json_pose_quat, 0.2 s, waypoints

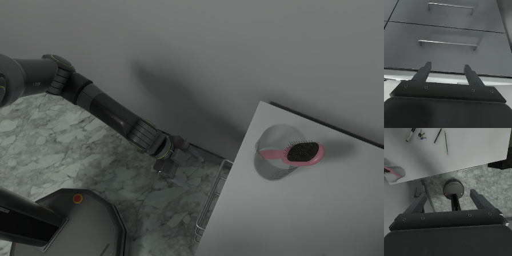R 592 89 768, 0 0 -100, 0 -100 0, 110. L 422 429 212, 70 9 -71, -12 99 0, 82. Camera 561 187 1219, -20 33 -92, 85 52 1
{"right": {"position": [0.592, 0.089, 0.768], "rotation": [0.002, 1.000, 0.000, -0.001], "gripper": 0.110}, "left": {"position": [0.422, 0.429, 0.212], "rotation": [0.382, -0.057, 0.922, 0.024], "gripper": 0.082}}

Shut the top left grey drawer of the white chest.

{"right": {"position": [0.596, 0.087, 0.766], "rotation": [0.001, 1.000, 0.000, -0.001]}, "left": {"position": [0.416, 0.427, 0.215], "rotation": [0.381, -0.057, 0.922, 0.023], "gripper": 0.110}}
